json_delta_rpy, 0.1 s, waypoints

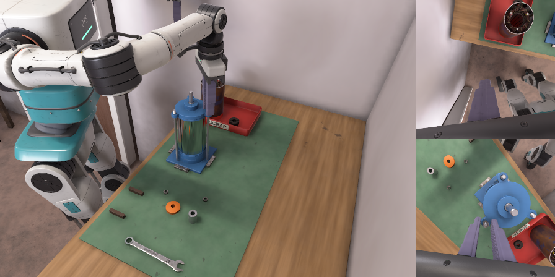R 500 -137 227, 0 0 -100, -25 97 0, 22. L 392 274 302, 0 0 -100, -12 -99 0, 0. Base. Camera 471 -867 737, 3 76 -65, 100 -2 2

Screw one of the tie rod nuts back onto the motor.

{"right": {"position": {"x": 0.3, "y": -0.2, "z": 0.1}, "rotation": {"roll": 0.0, "pitch": 0.0, "yaw": -0.2}, "grip": 0.00}, "left": {"position": {"x": -0.8, "y": 1.1, "z": 0.1}, "rotation": {"roll": -0.1, "pitch": 0.0, "yaw": 0.4}}}
